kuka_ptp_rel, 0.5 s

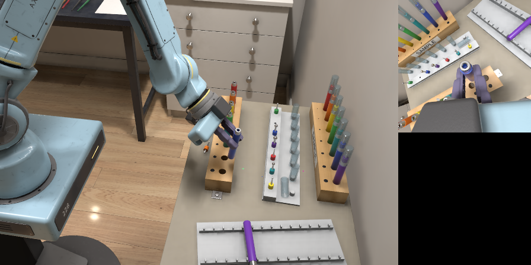R joints -49 34 -31 133 44 -30 21, 537 112 124, 73 -20 -65, -35 -93 -11, 15. Torso joints 506. Camera 546 -500 684, -11 74 -67, 99 15 1

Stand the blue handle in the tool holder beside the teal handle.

PTP_REL {A1 -6.76, A2 4.19, A3 -0.75, A4 4.17, A5 5.22, A6 -13.48, A7 3.39}
GRIP(0.3)
